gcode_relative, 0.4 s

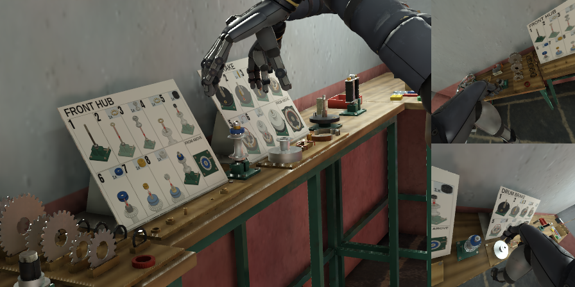R 496 -329 1088, 0 0 -100, 36 -93 0, 64, tips 15 7 124, 24 86 125, 7 86 125, -10 40 66, -21 39 59. L 465 353 1190, 0 0 -100, -100 0 0, 96, tips 15 12 123, 21 -106 124, 4 -106 125, -13 -107 122, -28 -104 102. Base. Camera 362 1483 1353, 14 -97 -22, -99 -13 -7

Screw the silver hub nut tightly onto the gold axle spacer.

M2
